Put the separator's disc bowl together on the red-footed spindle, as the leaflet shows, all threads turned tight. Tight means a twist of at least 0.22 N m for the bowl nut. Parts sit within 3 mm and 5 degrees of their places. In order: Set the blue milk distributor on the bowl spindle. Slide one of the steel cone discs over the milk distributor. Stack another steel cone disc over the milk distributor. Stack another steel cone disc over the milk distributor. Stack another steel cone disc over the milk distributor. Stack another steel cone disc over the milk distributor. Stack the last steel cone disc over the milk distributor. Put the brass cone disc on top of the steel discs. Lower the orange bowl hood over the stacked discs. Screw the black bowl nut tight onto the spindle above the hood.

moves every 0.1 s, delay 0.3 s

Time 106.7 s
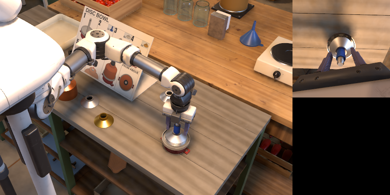C543 R532748470501600500592499461058e457685519

R497498551
R497509553
R497514552
R497516552
R498517551
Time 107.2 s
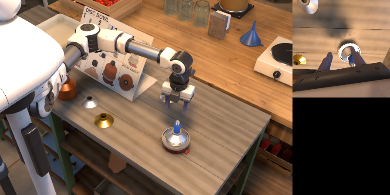C543 R531741492501600500592499461058e447683523

R498517551
R498517551
R497518550
R497521547
R498523543
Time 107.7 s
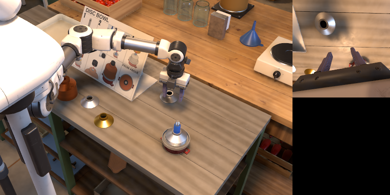C543 R530750519500600500592499461058e441686525

R499522533
R499519520
R500513509
R500506503
hold
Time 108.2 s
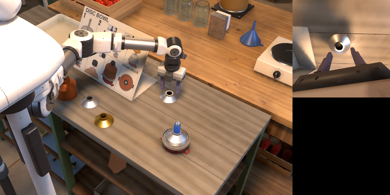C543 R530761538501600500592499461058e441691524

hold
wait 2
R500504501500500501490
R500508502
R500509501e502508499
R500508500
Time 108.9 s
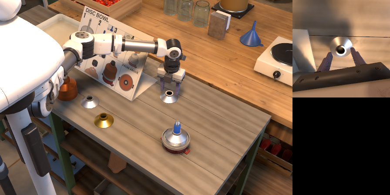C543 R530763539501600500592499461058e442692524

hold
R500501500
R500500500500500500474
hold
hold
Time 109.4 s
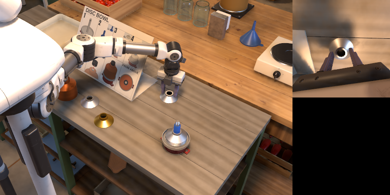C543 R530766540500600500592500461048e442694524

hold
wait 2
R500492500
R500483498
R501472490
R501465479
